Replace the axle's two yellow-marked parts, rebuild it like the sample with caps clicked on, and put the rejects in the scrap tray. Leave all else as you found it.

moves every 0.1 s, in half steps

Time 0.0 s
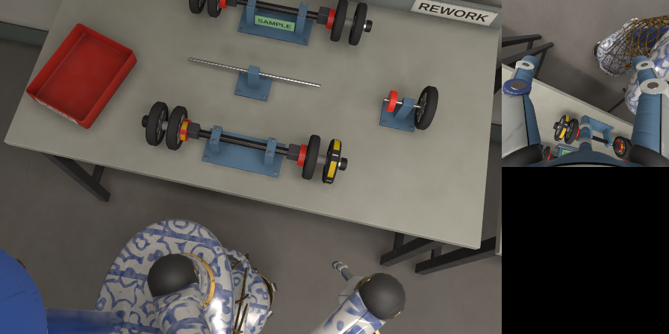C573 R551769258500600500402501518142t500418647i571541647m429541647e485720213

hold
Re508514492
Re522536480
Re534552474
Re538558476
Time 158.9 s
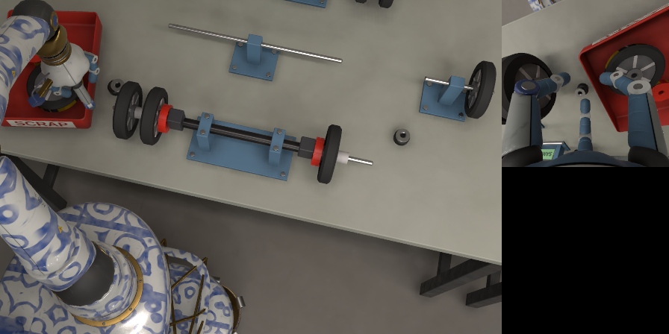C573 R411801385506600496449507586052t500466646i529517647m471517646e403698316

R504524500508508512500
R500516500504504506500
hold
hold
hold
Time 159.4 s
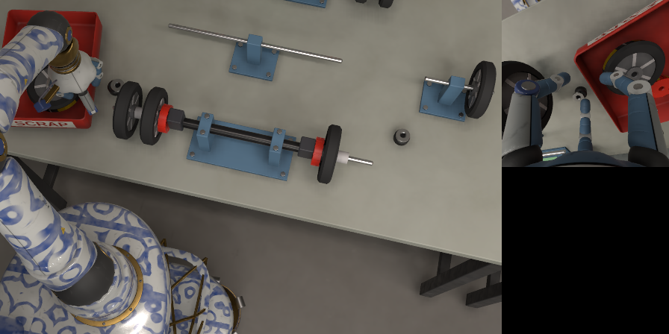C573 R412804385500600500452500588052t500466646i529517647m471517646e405697317

R500514500
R500530500
R496536502
R490532500500502500500
R484518500502504500500
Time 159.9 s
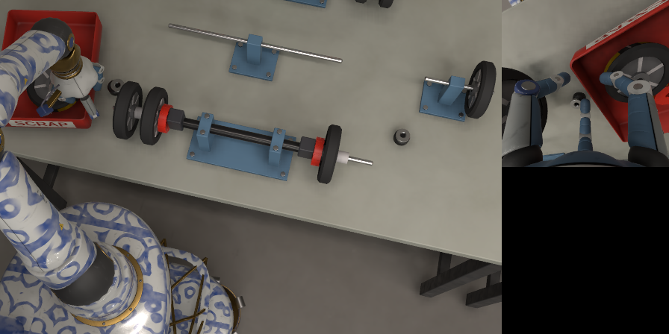C573 R411811385500600499452501588052t500466646i529517647m471517646e403700320

R480506500502506500500e482504498
R478500500500510500500e482504496
R476500500500512500500
R474500502500514500500t500501500
R468500504500518500500
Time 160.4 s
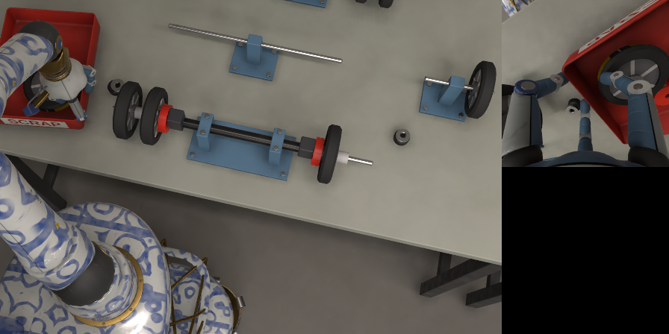C573 R405812385500600500461500592053t500465646i529517647m471516646e399701320

R466500506500518500500t500502500
R468500506500518500500
R468500506500518500500t500503500
R468500508500518502500
R470498508500518502500
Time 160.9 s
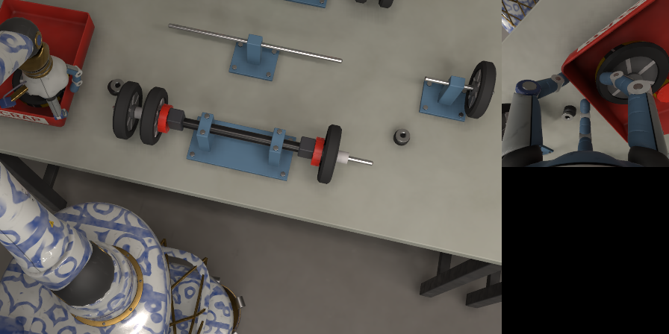C573 R396812386500600500477500597052t500466647i529517647m471517646e394703320

R470498508500518500500
R468500510500518500500
R470500512500518500500
R476500512500514500500
R480500508500512500500
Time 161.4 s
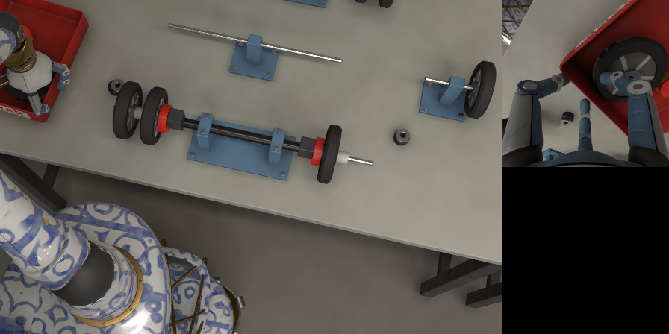C573 R388812389501600499493501600051t500466647i529517647m471517646e389705321

R484498508502510502500
R490496506502508502500
R498488500
R504478496500502500500e502494488
R506466496e504492486
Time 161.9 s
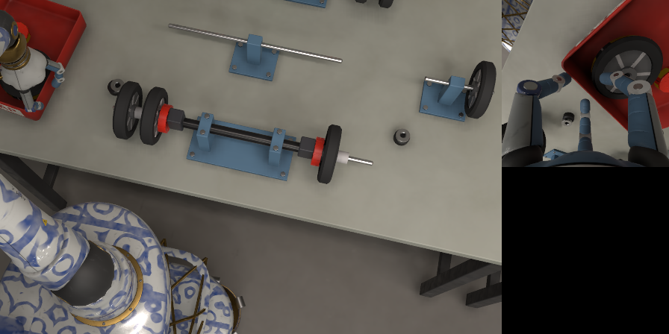C573 R386810390500600500499500600051t500467647i529517647m471517647e388705319

R502464498t500499500
R502478500
hold
hold
hold
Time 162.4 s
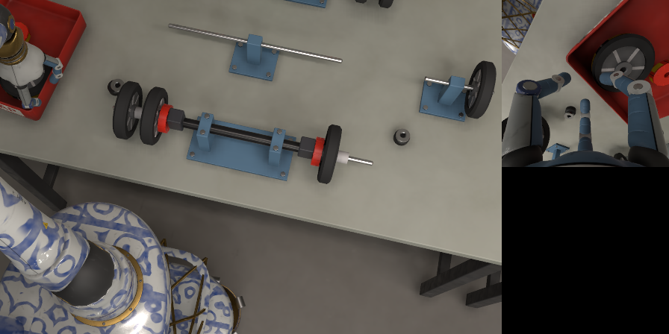C573 R386805390500600500499500600051t500466647i529517647m471517647e389704317

R512494502500494500500t500505500i496498500m504498500
R522490504500486500500
R526492506500478500500t500505500i496498500m504498500
R526494506500470500500t500504499i495497499m505497499
R524496504500464500500t500512496i485491494m515492494
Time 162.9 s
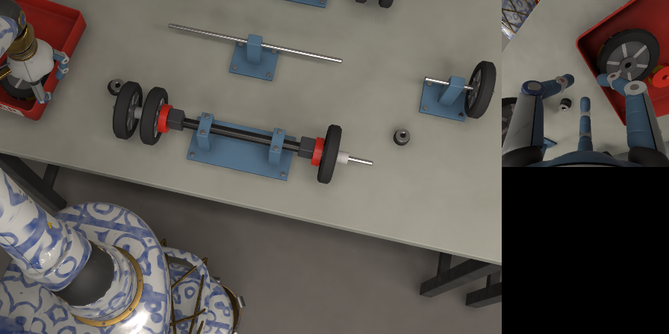C573 R392803391500600500480500598039t500473646i524514646m476514646e393702318

R522496504500462500500t500501500i499500500m501500500
R520498504500462498500t500497501
R520500504500462498500i507504503
R520500502500462500500t500497501
R520498504500462500500
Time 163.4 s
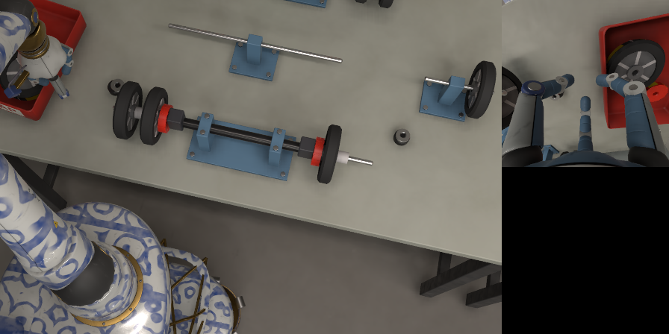C573 R398803392500600500446500584039t500472647i523514647m476514646e398701320

R520500504500462500500
R520500504500462500500
R520500504500462500500
R518500504500462500500
R520502504500462500500e506500504
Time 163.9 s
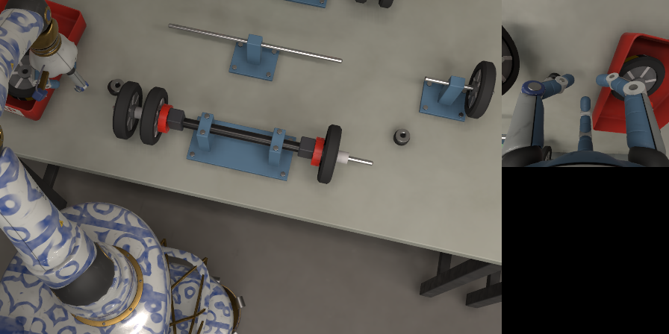C573 R403803393500600500420500560039t500472647i524514647m476514646e402700321

R520502504500462500500
R520502504500462500500
R520500504500462500500
R520500504500462500500
R520502504500462500500
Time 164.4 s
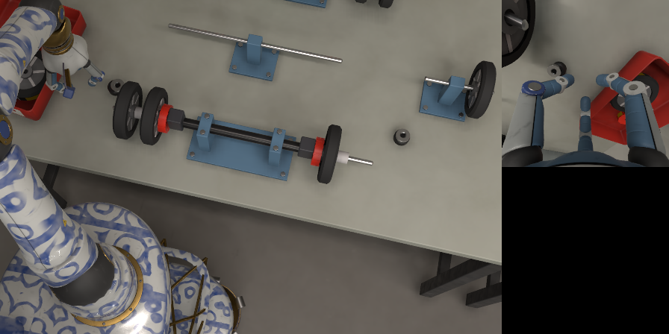C573 R408803394500600500404500527039t500472647i524514647m476514646e405700323

R520504504502462500500
R520504502502462500500
R520502502500462500500
R520502504500462498500
R518504504500462498500
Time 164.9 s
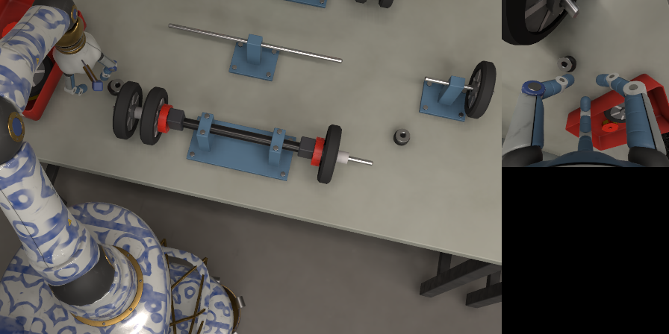C573 R413804395500600500400500495039t500472647i524514647m476514646e409700324

R518504504500462500500
R520504504500462502500
R520506504500462502500
R518506504500462502500
R518506504498462502500
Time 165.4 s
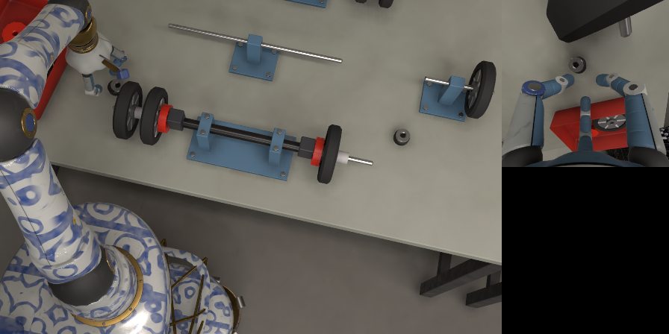C573 R419806396499600500410499457039t500472647i524514647m476514646e413700327

R518508502498462502500e506504512
R518510502498464502500
R518514504500464502500
R518518504500466502500
R514520502500476502500
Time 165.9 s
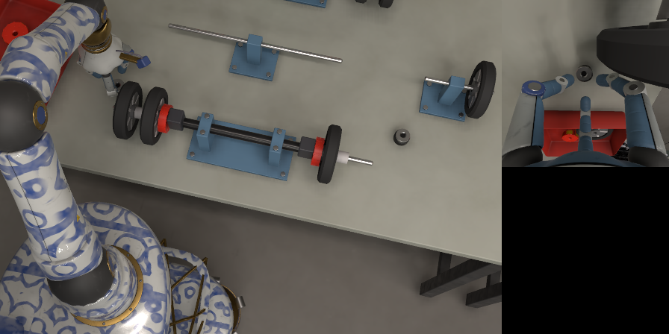C573 R423809397497600498427497431039t500472647i524514647m476514646e415702330

R508522500500486500500
R504516500500492500500
hold
hold
hold
R502510500
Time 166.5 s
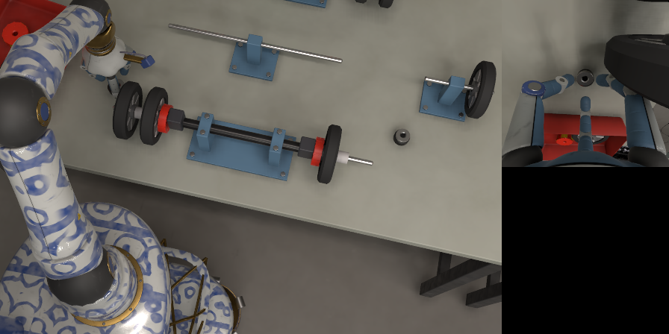C573 R424812397497600498433496426039t500472647i524514647m476514646e416703332

R506524498498502500500
R504528498
R502524500500500500500
R500514500
hold
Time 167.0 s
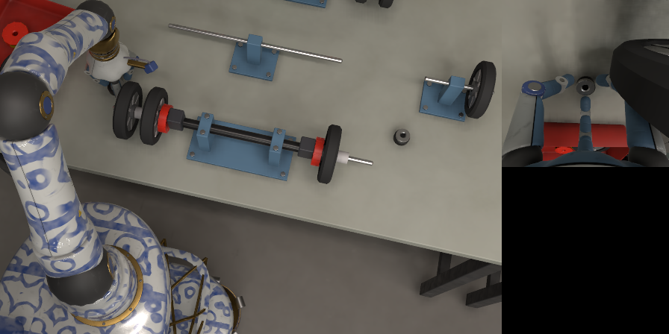C573 R425818397497600497432496427039t500472647i524514647m476514646e416705336

hold
Rt500503500i498499500m502499500
Rt500505500i496497500m504498500
Rt500505500
Rt500505500i496497500m504498500
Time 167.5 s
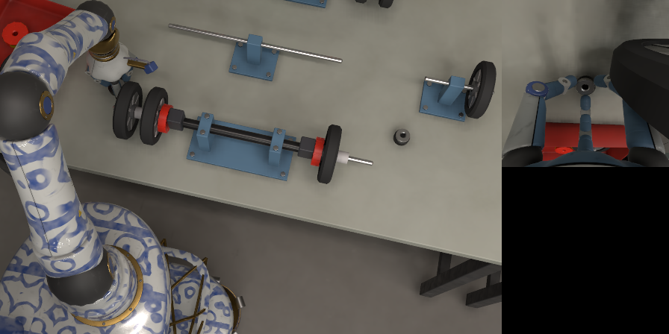C573 R425818397497600497432496427031t500477647i520511647m479512646e416705336

Rt500505500i495498500m504497500
Rt500505500i495498500
Rt500503500i498499500m499500500
Rt500503498i496497498m504498498
hold
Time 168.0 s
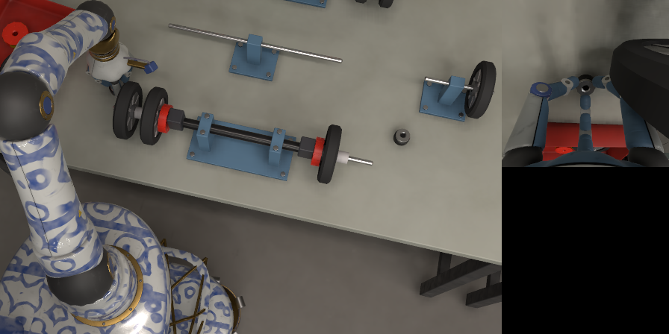C573 R425818397497600497432496427027t500480647i518511647m480511647e416705335

Rt500504498i495496497m507496498
hold
Rm505497499
hold
hold
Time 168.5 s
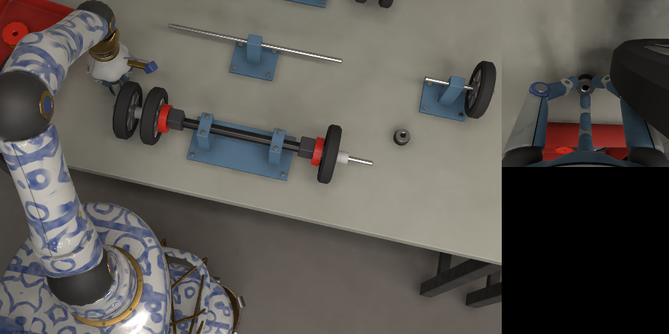C573 R425818397497600497432496427026t500480647i518510647m482511647e416705335

R500484500
R500470500502502496500
R498470496504506490500
R496480494504510482500
R496486492506512474500
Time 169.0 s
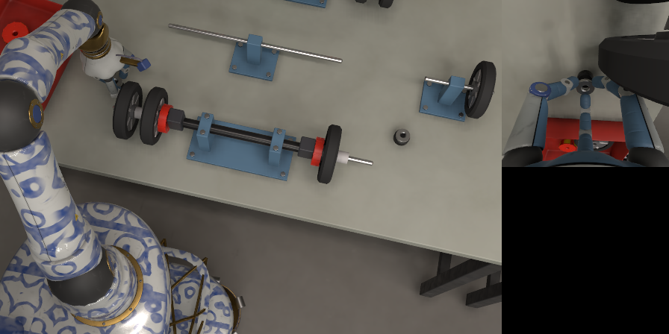C573 R425812396507600500428505430026t500480647i518510646m481511647e414702331

R496488488508516470500
R494490486508516468500e448498476
R494494486508516468500e444504478
R492496486510516468500
R494496484510518468500i495497499m506497498
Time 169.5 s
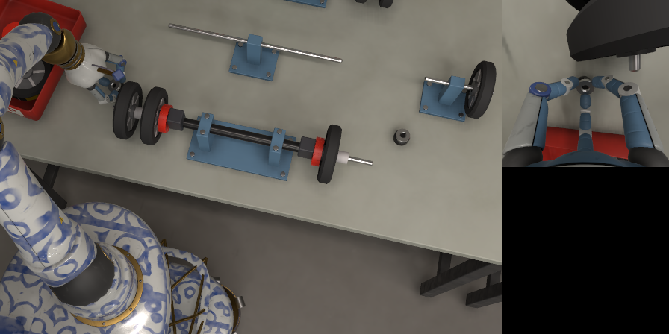C573 R424810393535593506424532443026t500480647i518510646m481511647e401702325

R492496486508518468500
R492498486508516466500
R492496486508516466500
R492496486510518468500
R494496488510518468500
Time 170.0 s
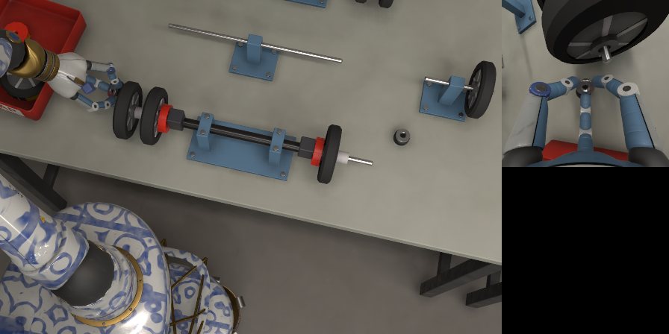C573 R423809389562578505430558460025t500480647i518510647m482511647e386708322

R492496486508516468500
R492496486508516468500e432546496
R492498486510516468500e434552498
R492498488510516468500e442554500
R494496488508518468500
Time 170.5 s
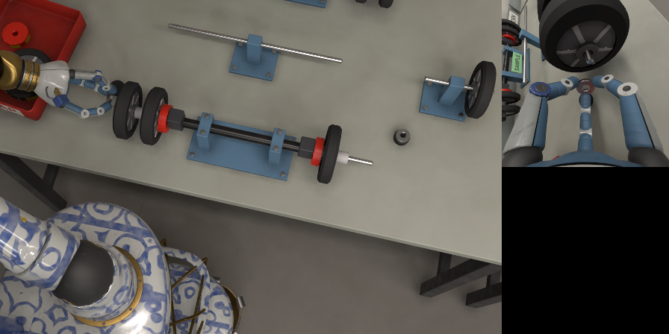C573 R422807385583556500446580476025t500480647i518510647m482511647e369720321

R492496488508518468500
R492498488510516468500
R494496488510516468500
R494496488508518468500
R496496488508518468500
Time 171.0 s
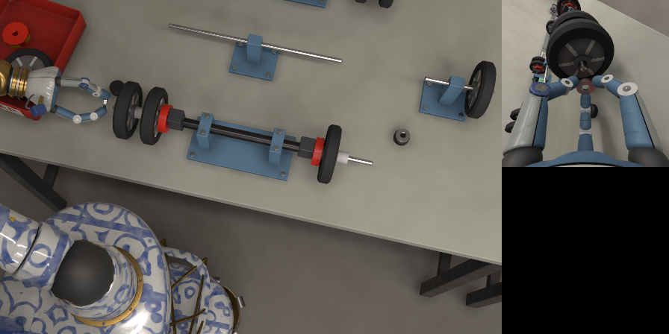C573 R420805382594532491467594489025t500480647i518510647m482511647e358736323

R498496490510516468500
R500494488508516468500
R506496488508516472500
R514498490506512478500e488548510
R516498494504508486500
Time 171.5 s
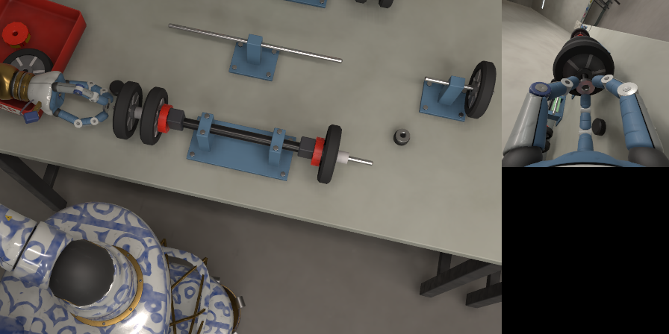C573 R421804379597508479492600500025t500480647i518510647m482511647e353751326

R510498496502504492500
hold
hold
hold
R506500498t500507498i490494495m509495495
R512500498t500510496i486491492m514492492
